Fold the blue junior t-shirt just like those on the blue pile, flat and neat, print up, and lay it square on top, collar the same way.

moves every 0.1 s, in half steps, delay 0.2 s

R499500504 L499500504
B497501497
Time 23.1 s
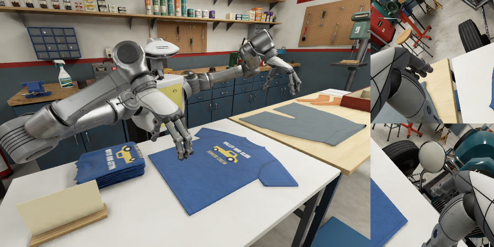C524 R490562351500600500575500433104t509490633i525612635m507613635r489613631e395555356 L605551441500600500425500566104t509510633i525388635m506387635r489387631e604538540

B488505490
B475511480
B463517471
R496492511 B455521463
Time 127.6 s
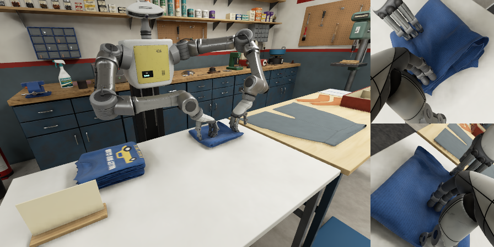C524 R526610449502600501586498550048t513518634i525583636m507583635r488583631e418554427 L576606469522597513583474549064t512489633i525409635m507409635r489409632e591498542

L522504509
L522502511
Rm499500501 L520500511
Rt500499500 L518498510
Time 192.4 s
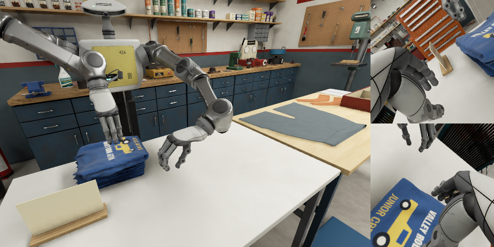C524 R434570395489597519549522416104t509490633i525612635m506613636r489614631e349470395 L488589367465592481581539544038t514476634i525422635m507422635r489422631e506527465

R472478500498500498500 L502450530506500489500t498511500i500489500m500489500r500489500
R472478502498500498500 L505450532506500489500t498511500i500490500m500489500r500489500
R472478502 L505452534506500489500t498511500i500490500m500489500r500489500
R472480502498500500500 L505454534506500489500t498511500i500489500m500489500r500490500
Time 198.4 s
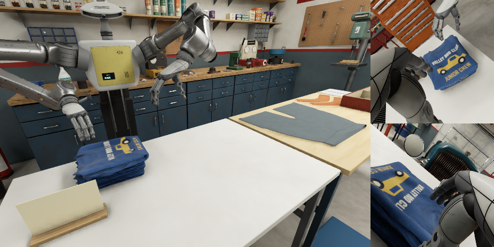C524 R401584406522594475561467428085t510501634i525602635m506602635r489603631e304498411 L485550416500600500588500547104t509510633i525387635m507388635r489387631e516470506

R502526500
R500518500
R502510500
R504504497
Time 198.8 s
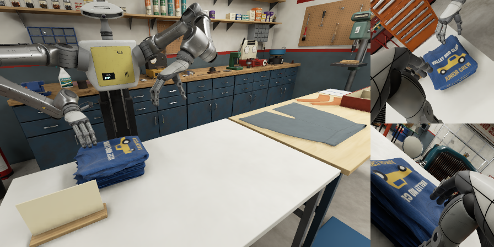C524 R402590405524593472560463429085t510501634i525602635m506602635r489603631e306506410 L485550416500600500588500547104t509510633i525387635m507388635r489387631e516470506

R503502495
R505500493
R507498491e509492495
R508496489e512494496
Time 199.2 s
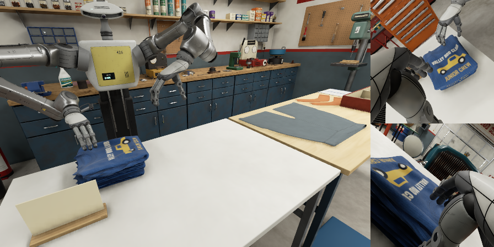C524 R402592404524593472560463429085t510501634i525602635m506602635r489603631e306507409 L485550416500600500588500547104t509510633i525387635m507388635r489387631e516470506

R508498489e512496496
R506498489
R506496489
R506496489
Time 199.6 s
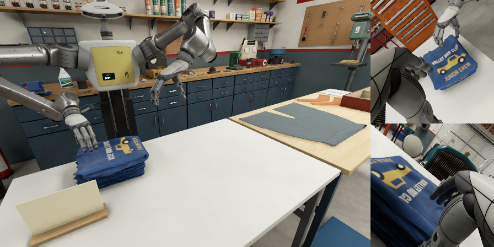C524 R404592401524593472560464429085t510501634i525602635m506602635r489603631e308506409 L485550416500600500588500547104t509510633i525387635m507388635r489387631e516470506

R509496491
R507496491
R505496491
R505498493
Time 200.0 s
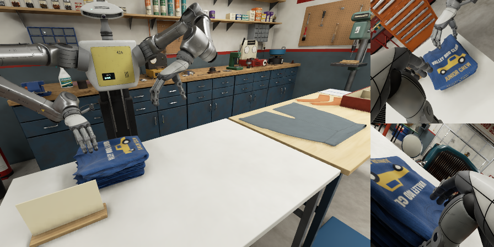C524 R406592399524593472560464429085t510500634i525602635m506602635r489603631e309505408 L485550416500600500588500547104t509510633i525387635m507388635r489387631e516470506

R504498497
R502498500
hold
hold
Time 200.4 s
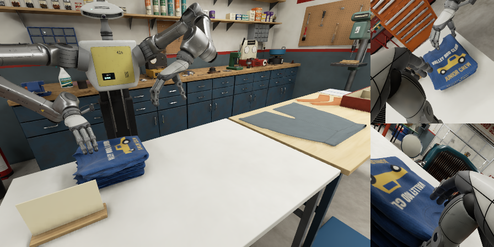C524 R407592397524593472560464429085t510500634i525602635m506602635r489603631e309505408 L485550416500600500588500547104t509510633i525387635m507388635r489387631e516470506

hold
R499498506
R496496511
R492494515
R488490518502504502500
R487486520507506507500e508476499
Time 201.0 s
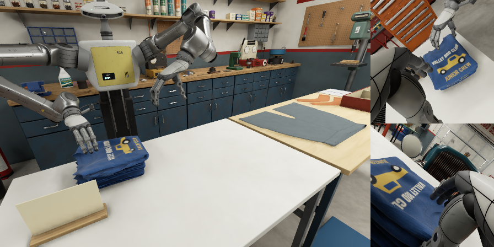C524 R406591398524593472560463429085t510500634i525602635m506602635r489603631e309505408 L485550416500600500588500547104t509510633i525387635m507388635r489387631e516470506

R485482524514508510500
R484474531518512513500
R481472537521514517500
R480474539523512519500
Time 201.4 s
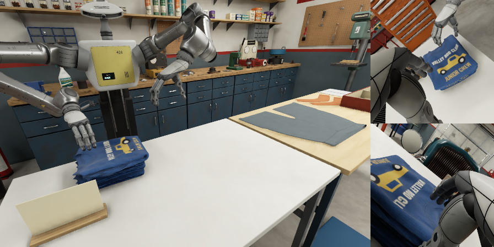C524 R403589402519595477558470425085t510500634i525602635m506602635r489603631e309501409 L485550416500600500588500547104t509510633i525387635m507388635r489387631e516470506

R481478537525510519500e515448504
R487486532527508516500e531432504
R490494526524508515500e549422503
R492506517516506512500
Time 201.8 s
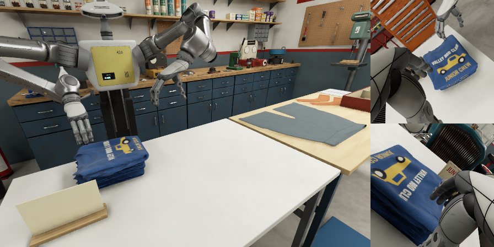C524 R399584410505600492554491416085t510500634i525602635m506602635r489603631e310491410 L485550416500600500588500547104t509510633i525387635m507388635r489387631e516470506

R496518511509502509500
R497526507e501528490
R497526505e495544491
R498524502500500500500e493538491
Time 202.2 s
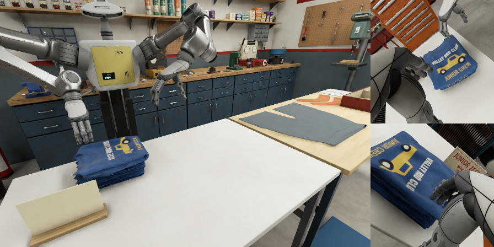C524 R397586414497600506550506414085t510500634i525602635m506602635r489603631e316482410 L486550416500600500588500547104t509510633i525387635m507388635r489387631e516470506

R500520502e495532493
R500516502
R500512502
hold
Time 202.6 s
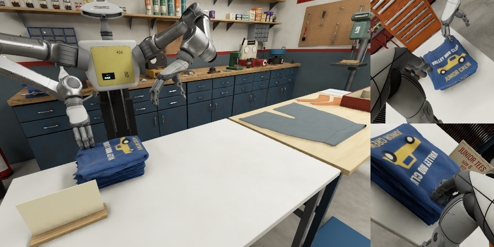C524 R396591414496600506550507414085t510500634i525602635m506602635r489603631e315490408 L485550416500600500588500547104t509510633i525387635m507388635r489387631e516470506

hold
R498492502m500501500
R498484502
R501472504
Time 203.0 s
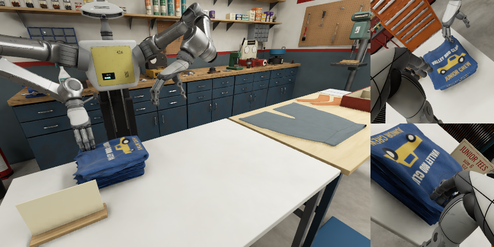C524 R396593414496600506550507414085t510500634i525602635m506601635r489603631e315492408 L485550416500600500588500547104t509510633i525387635m507388635r489387631e516470506

R503466504
R509466507e519456503
R518470512e555428502
R527478518e573428499
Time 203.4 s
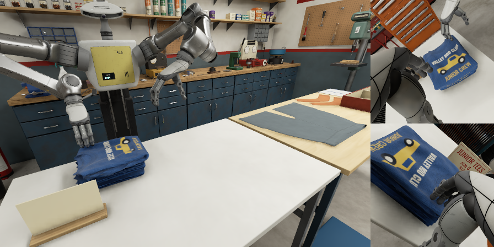C524 R396588415496600506550507414086t510500634i525602635m506602635r489603631e313489409 L485550416500600500588500547104t509510633i525387635m507388635r489387631e516470506

R533486521e574454497
R538496523e561490491
R535502521e545516487
R520504515e523518491
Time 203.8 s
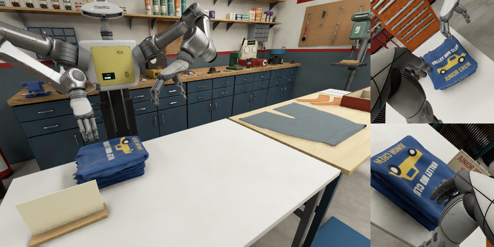C524 R401584417497600506550507414086t510500634i525602635m506602635r489603631e326476409 L485550416500600500588500547104t509510633i525387635m507388635r489387631e516470506

hold
hold
R500498502
R502500502
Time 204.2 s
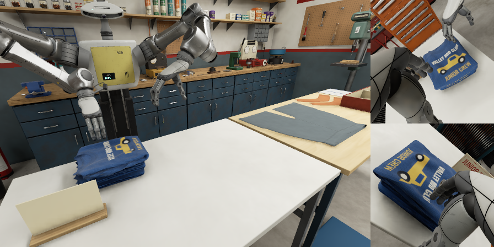C524 R407584420496600506550507414086t510500634i525602635m506602635r489603631e332478408 L485550416500600500588500547104t509510633i525387635m507388635r489387631e516470506

R507508505
R511516508e510530488
R507522507e504544487
R501526504e502540490
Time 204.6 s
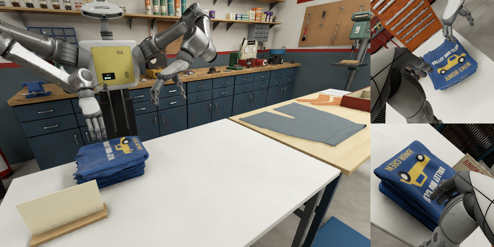C524 R407585420496600506550507414086t510500634i525602635m506602635r489603631e333479407 L485550416500600500588500547104t509510633i525387635m507388635r489387631e516470506

R498524502
R500520502
R501516504
R500512502
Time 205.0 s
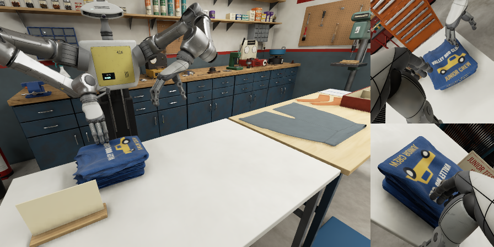C524 R408590421496600506550507414086t510500634i525602635m506602635r489603631e334487405 L485550416500600500588500547104t509510633i525387635m507388635r489387631e516470506

hold
R498498502
R498490502
R498484502
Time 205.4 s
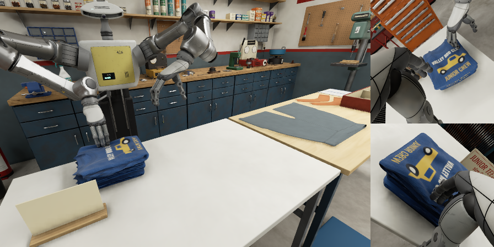C524 R409593421496600506550507414085t510500634i525602635m506602635r489603631e334490404 L485550416500600500588500547104t509510633i525387635m507388635r489387631e516470506

R500474502
R501466504
R507466507e507468507
R518472510
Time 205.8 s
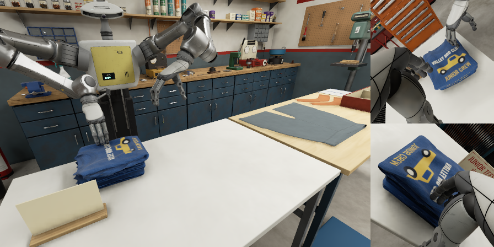C524 R408591421496600506550507414086t510500634i525602635m506602635r489603631e333487405 L485550416500600500588500547104t509510633i525387635m507388635r489387631e516470506

R528480514
R533490519
R537496521
R537504521
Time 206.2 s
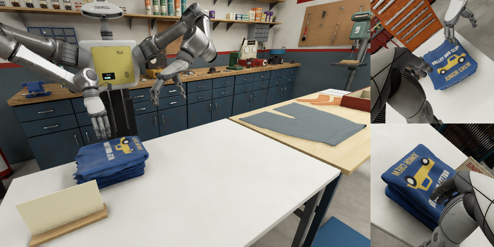C524 R412584423496600506550507414086t510500634i525602635m506602635r489603631e337482406 L485550416500600500588500547104t509510633i525387635m507388635r489387631e516470506

R529510518e546508497
R518516513e534512497
R507522507e519518495
R501526504
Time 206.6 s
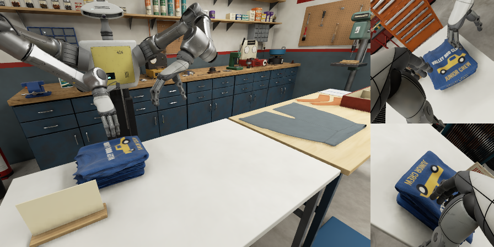C524 R420585427496600506550507414086t510500634i525602635m506602635r489603631e347483406 L486550416500600500588500547104t509510633i525387635m507388635r489387631e516470506

R498524502
R498522502
R498516502
R498512502
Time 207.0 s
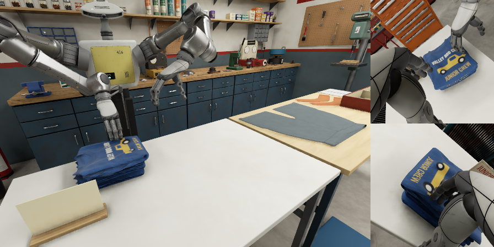C524 R421590428496600506550507414086t510500634i525602635m506602635r489603631e350487405 L485550416500600500588500547104t509510633i525387635m507388635r489387631e516470506

hold
Rm500499500
R498492502
R498484502
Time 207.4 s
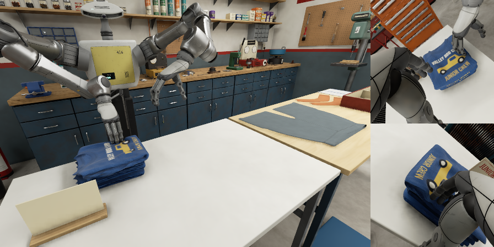C524 R421593428496600506550507414086t510500634i525602635m506603635r489603631e351490404 L485550416500600500588500547104t509510633i525387635m507388635r489387631e516470506

R500472500
R498464500t500498500i500502500m500502500r500502500
R496466503t499495500i500505500m500505500r500505500e489468506
R496470501t499492500i500505501m500509500r500508500e493468507
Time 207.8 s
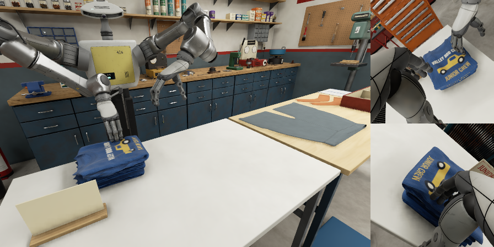C524 R421590428496600506550507414085t510500634i525602635m506602635r489603631e350488405 L485550416500600500588500547104t509510633i525387635m507388635r489387631e516470506

R493460497t499492499i500505501m500509500r500508500e485462510
R489448496r500506500e480444517
R487446496i500504499e512386543
R485446494r500501500e552340577
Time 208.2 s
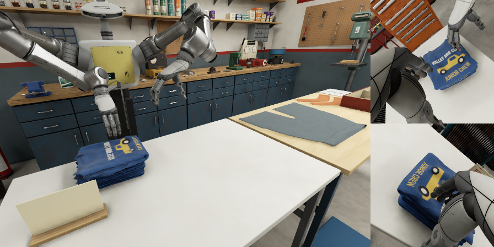C524 R420583427496600506550507414101t509492634i525608636m506610635r489611631e347480406 L486550416500600500588500547104t509510633i525387635m507388635r489387631e516470506

R482444490500500502500e543348587
R479442483502500502500e502396568
R474446478505500503500e464440542
R472450472507500505500e443466527
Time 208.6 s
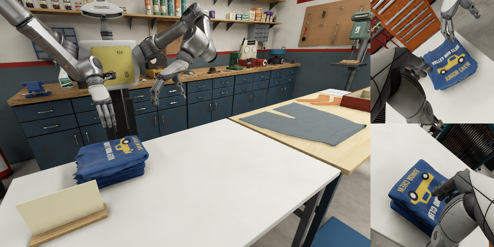C524 R417571425497600507551507414104t509490633i525612635m506613635r489613631e352453420 L486550416500600500588500547104t509510633i525387635m507388635r489387631e516470506

R470452472e436478520
R468454474505500503500e436484520
R473464482e449490514
R482476488502500502500e469496509
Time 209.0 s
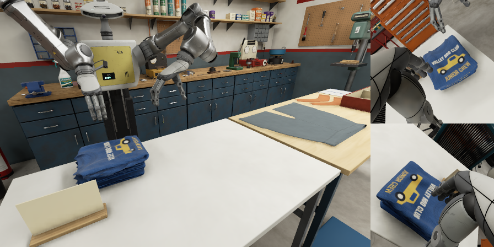C524 R411560420495599511550512414104t509490633i525612635m506613635r489613631e339443427 L485550416500600500588500547104t509510633i525387635m507388635r489387631e516470506

R491488495e488498504
Re502500500
hold
hold
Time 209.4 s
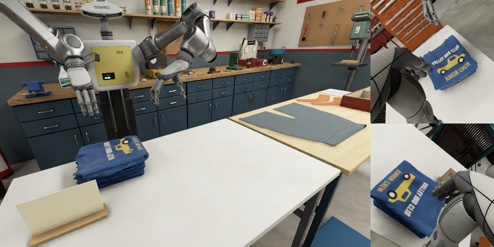C524 R407555417494599513550514415104t509490633i525612635m506613635r489613631e330441429 L485549416500600500588500547104t509510633i525387635m507388635r489387631e516470506

R498498502
hold
hold
hold
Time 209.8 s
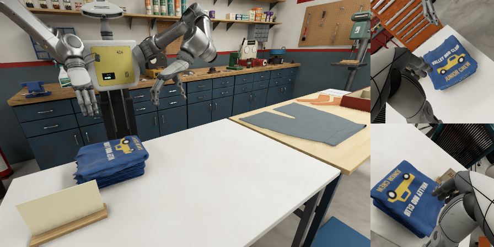C524 R407555417493599513550514415104t509490633i525612635m506613635r489613631e330441430 L485550416500600500588500547104t509510633i525387635m507388635r489387631e516470506

hold
hold
hold
hold
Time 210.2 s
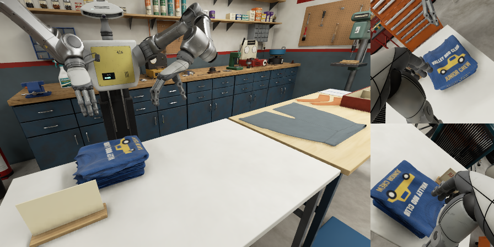C524 R407555416493599513550514415104t509490633i525612635m506613635r489613631e330441430 L485550416500600500588500547104t509510633i525387635m507388635r489387631e516470506

hold
hold
hold
hold
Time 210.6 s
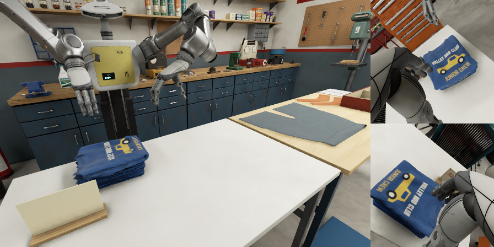C524 R407555416493599513550514415104t509490633i525612635m506613635r489613631e330441430 L485550416500600500588500547104t509510633i525387635m507388635r489387631e516470506

done
